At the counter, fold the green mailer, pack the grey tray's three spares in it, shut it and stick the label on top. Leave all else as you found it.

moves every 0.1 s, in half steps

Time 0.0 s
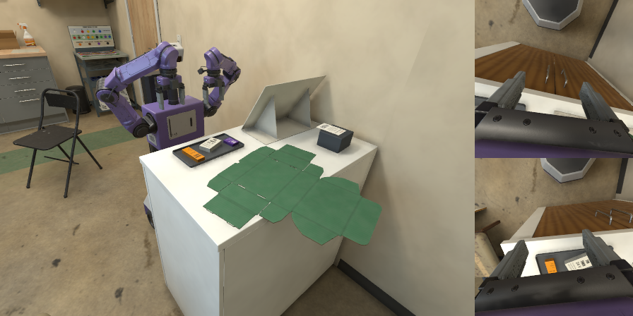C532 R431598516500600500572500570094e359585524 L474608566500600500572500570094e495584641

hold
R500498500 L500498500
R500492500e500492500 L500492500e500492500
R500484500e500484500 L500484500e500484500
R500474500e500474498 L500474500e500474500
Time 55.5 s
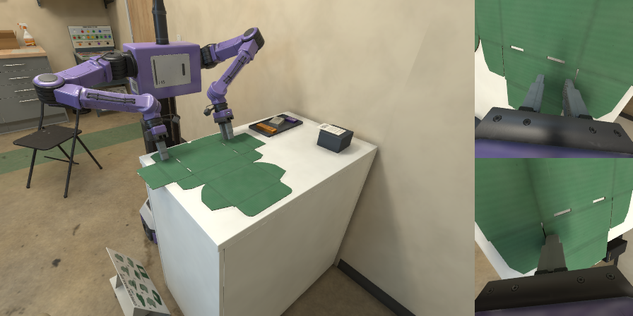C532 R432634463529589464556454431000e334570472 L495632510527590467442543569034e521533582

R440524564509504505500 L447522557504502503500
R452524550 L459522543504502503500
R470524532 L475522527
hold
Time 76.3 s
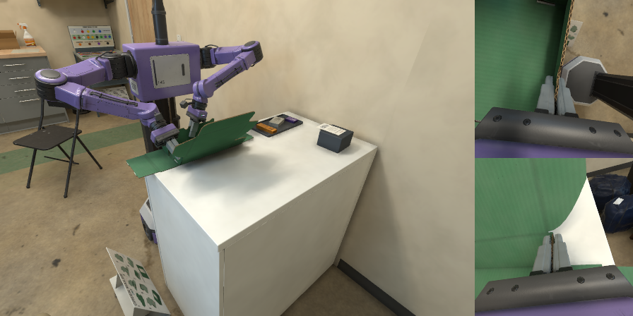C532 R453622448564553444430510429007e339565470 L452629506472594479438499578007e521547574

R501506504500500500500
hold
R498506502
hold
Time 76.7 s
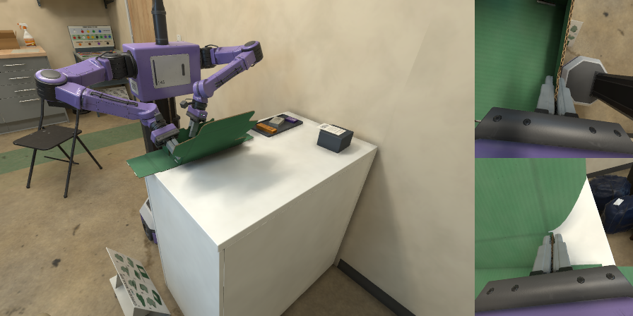C532 R453622448564552444430510429007e339565470 L452629506472594479437499578007e521547574

L501500496500500498527
L502498498
L504488501
L516450512
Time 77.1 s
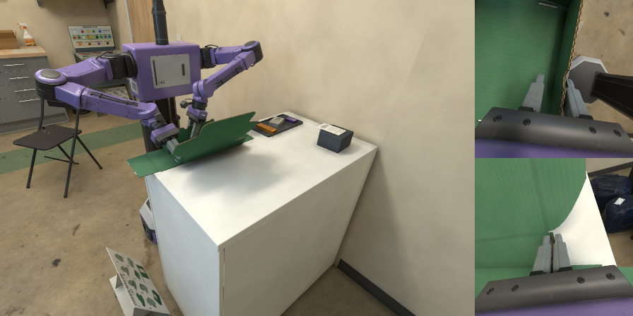C532 R453622448564553445431510428007e339565470 L452629506473594479437500578034e521546574

L533412520500502502500
L564400514500500514500
L595416502502496528500
L627448482506492544500
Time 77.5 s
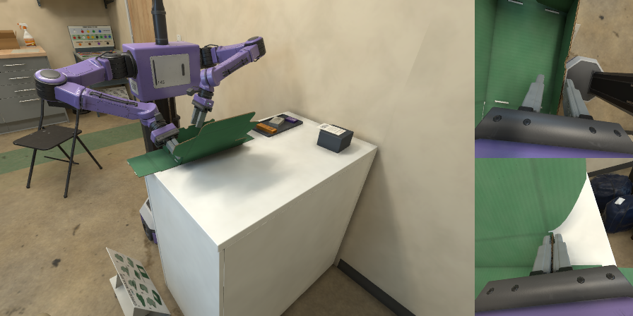C532 R453622448565553445431510429007e339565470 L460615508468592479437496578034e526543585

L647474465507488556500
L658492456506488562500
L661498451506486564500
L661498449504486564500
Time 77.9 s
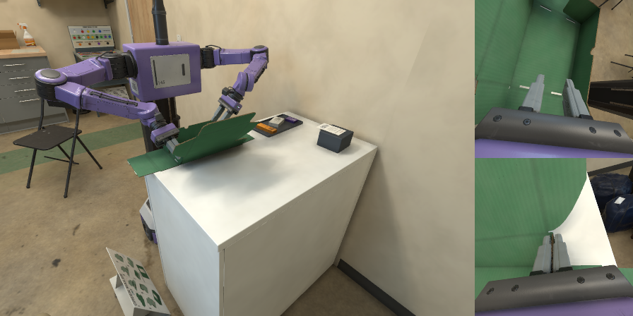C532 R453622449564553445431510429007e339565470 L485612503441578478437473573034e532555596

L659498450504486562500
L643504450503488554500
L626510448502490544500
L586522447502494532500
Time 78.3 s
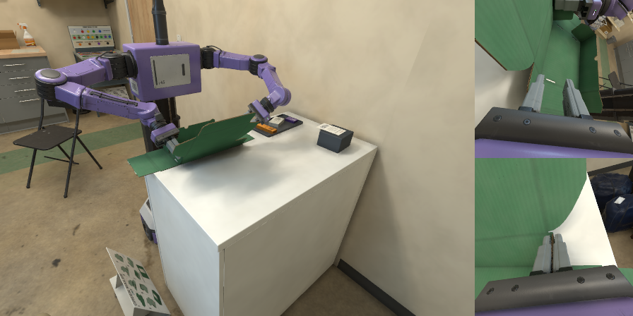C532 R453622449564554445431510429007e339565470 L509612495421556474445453568034e530565588

L529540446500496518500
L469556447501498508500
L426566453
L407562465
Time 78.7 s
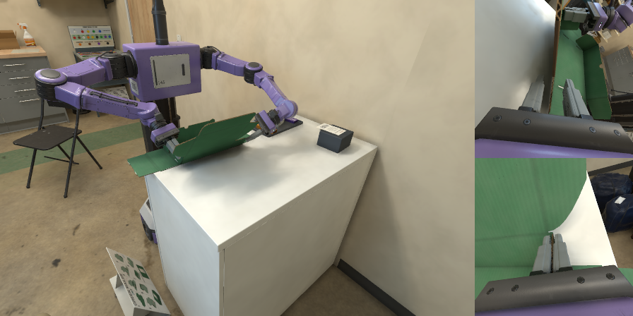C532 R453622449564554445431510429007e339565470 L510619487417548473448448567034e523572576

L407550480
L424532489
L455516496
hold
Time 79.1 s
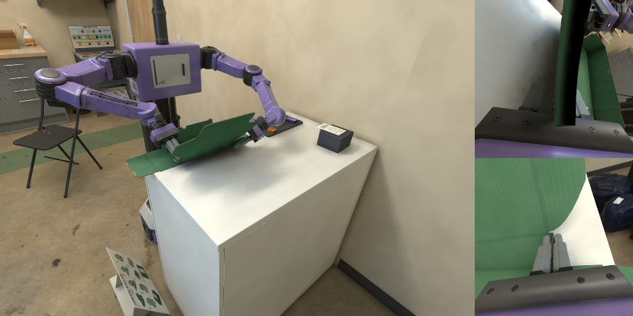C532 R452622448563554444430509429007e339565470 L499625484417548471447448567034e523575577

hold
hold
hold
R504504499500498498515 L484510498503506496466
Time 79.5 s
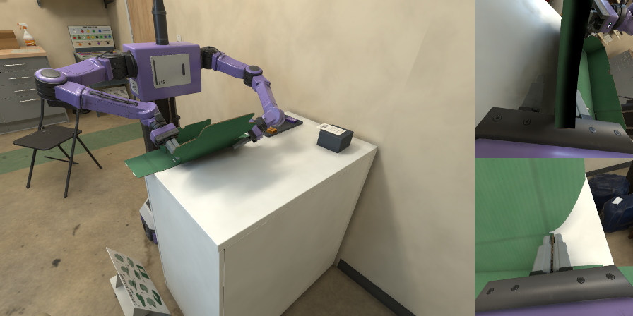C532 R452622448563554444430509429007e339565470 L499625484417547470447448567034e523575578

hold
L488506498
hold
hold
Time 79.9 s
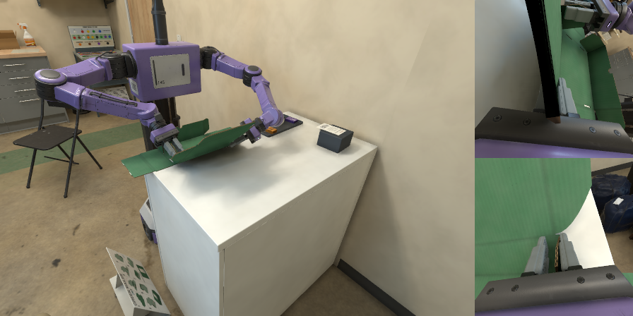C532 R452622448564553444430509429023e339565470 L496625484416548473448447567010e523575576

hold
R502500500
R493472505
R477438513
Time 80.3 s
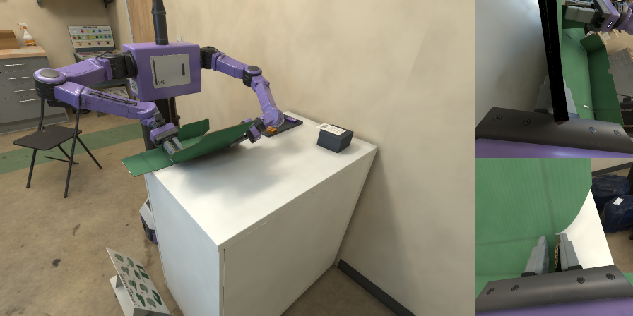C532 R452620449564553445431509429023e338565470 L497625484416547473448446567009e523575576

R453414514505488507500
R429414513510472515500
R410434507515456522500
R404454502519446526500
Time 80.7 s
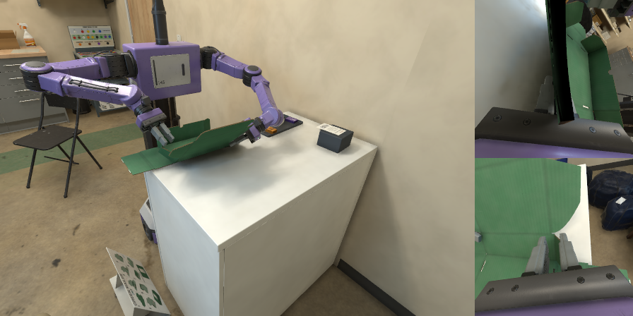C532 R440608451566562457442507419022e324560478 L496625484416548474449446567008e522575576

R401474496524442527500 L502508500495500495500
R392492489537444525500 L500508502487500490500
R383510483555448521500 L499506506480498484500
R390534474574470511500 L499506506480498484500
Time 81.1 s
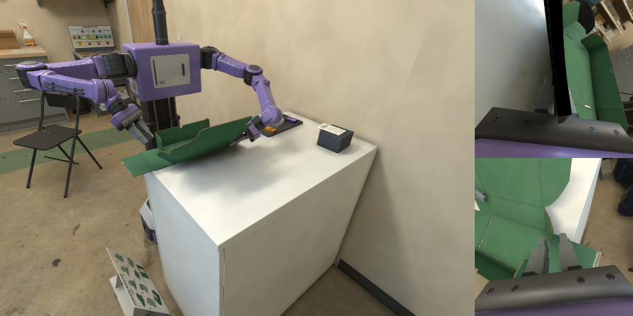C532 R425607449564576486463515408022e312562488 L496625484418549472447451569009e524575578

R407556465587494501500 L499508504486500488500
R422574457593516498500
R431586452595526500500
R435592452593530500500
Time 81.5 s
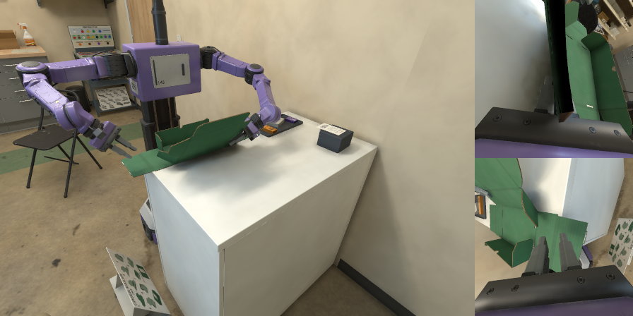C532 R409619442564572527460561432022e315562485 L496624484419551469445456571009e525574581

R440598455585530501500
R452612468563524500500e562526452 L502512500
R467626482538516501500
R479636497518508502500
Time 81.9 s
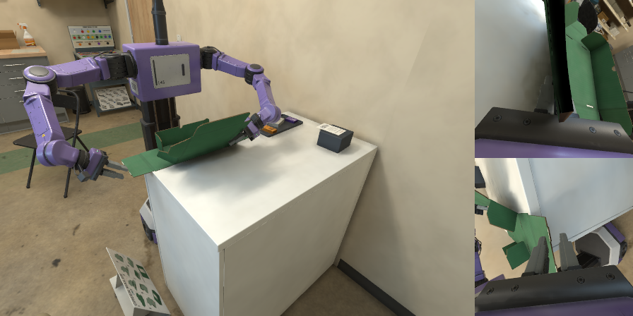C532 R402637437567560543453580463022e325565477 L496624484419550469445456571009e525574581

R486634504
R491598505
hold
hold
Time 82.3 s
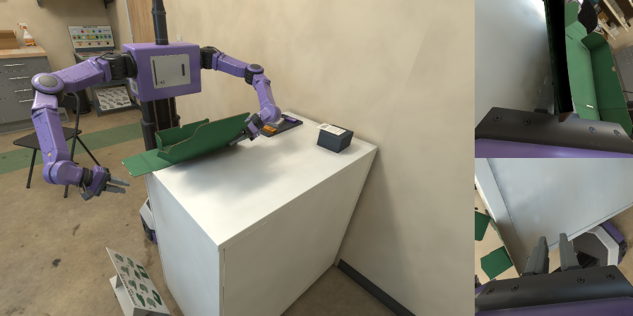C532 R400652437567560544452580464022e332570474 L496624484419550469445456571009e525574581

hold
R502500500500500500500
R502500498
hold
hold
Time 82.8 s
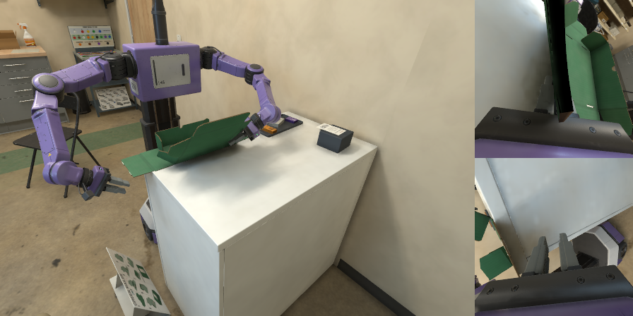C532 R400652437567560543452580464022e332570474 L496624484419550469445456571009e525574581

L504506498
L505500495
L505492491
L507488491
L505488493
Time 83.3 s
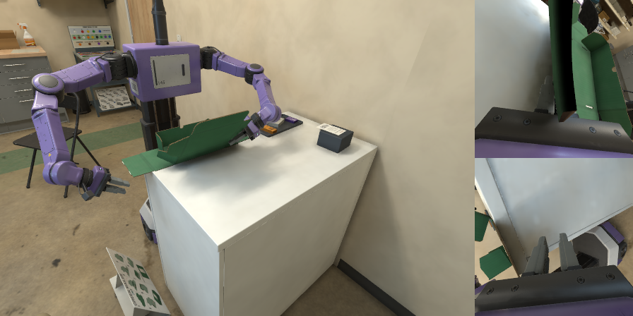C532 R400653437567560543452580464022e332570474 L496624484420551469445456571008e525574580

hold
hold
hold
hold
hold
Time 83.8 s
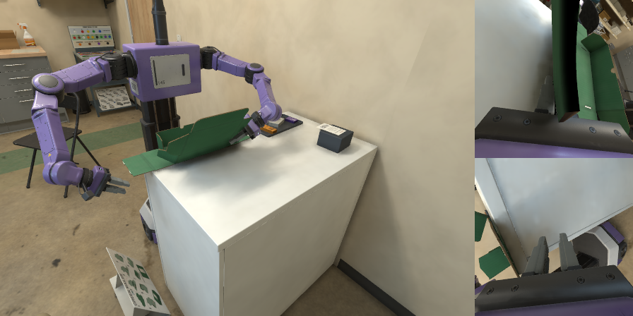C532 R400653437567560543452580464022e332570474 L496622483420552469445457571007e525573580

hold
L502502500
hold
L502502498
L502502498
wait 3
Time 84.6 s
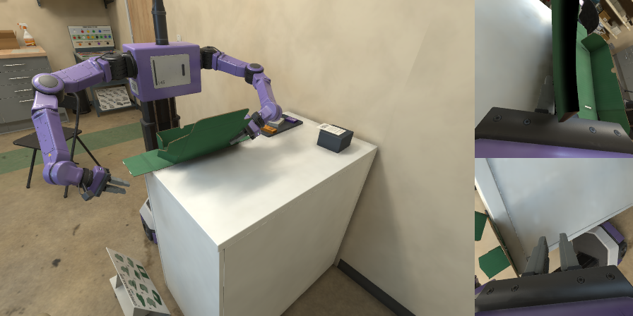C532 R400653437567560543452580464022e332570474 L497622483420551469445457571007e525573580

R515498522500500500530 L497502504489500491500
R528494545500502500500 L493502509478500485500
R533480554 L492500513473500481500
R528460549 L492498513476500483500
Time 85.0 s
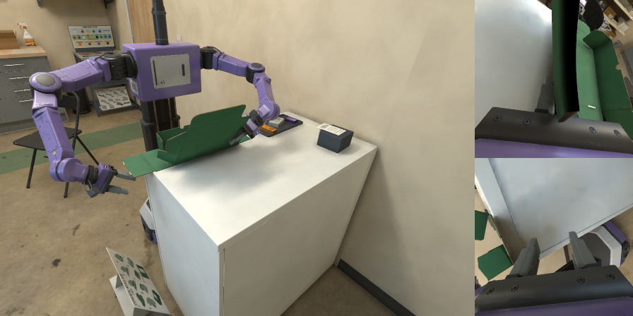C532 R403652442568560543452580465052e329569475 L496623484423554465442466574007e527573584

R516430528 L493500509482500488500
R507406511498502500500
R508392503492506501500
R519390508486510504500
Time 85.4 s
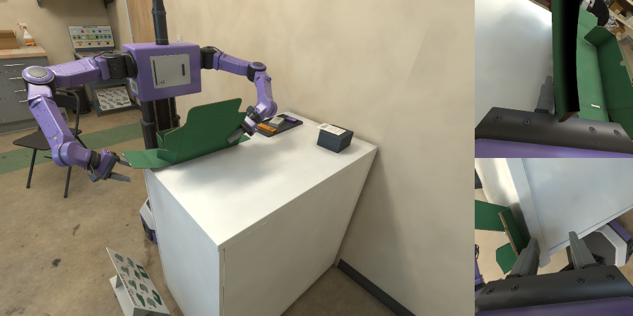C532 R405639446568561541451579464052e321565480 L495622485426554461441474576007e529573588

R532392516482514504500
R543396523479516507500
R556406529477516507500
R565416536477516509500 L498504500497502494500
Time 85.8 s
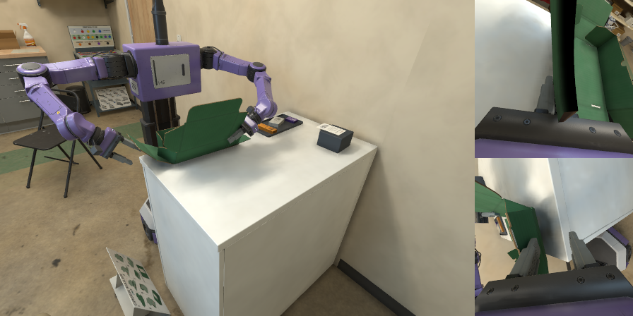C532 R411622449569567527445573459051e312564487 L495622485426554460441474576007e529573588

R574430543475514511500 L493502509484502484500
R581444548471514514500 L488500516466502472500
R583460550466516514500 L481498525453500462500
R583474550462516517500 L479500529448500458500
